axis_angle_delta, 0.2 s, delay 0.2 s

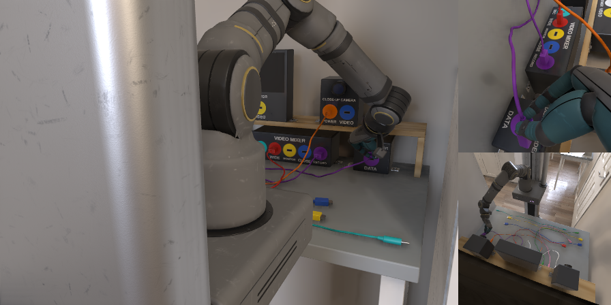R 624 -114 80, 62 -27 -74, 38 93 -2, 1, tips 13 29 105, 13 47 106, 6 37 57. Base. Camera -355 -246 363, 84 46 -28, 47 -88 -3

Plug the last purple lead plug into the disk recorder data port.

position: 2.0 1.0 -2.4; rotation: 0.03 -0.01 1.00 18.3; gripper: 0.0; thumb: 0.1 0.6 -0.1; index: 0.1 -0.5 -0.2; middle: 0.0 0.0 -0.1
base: 0.0 0.0 0.0
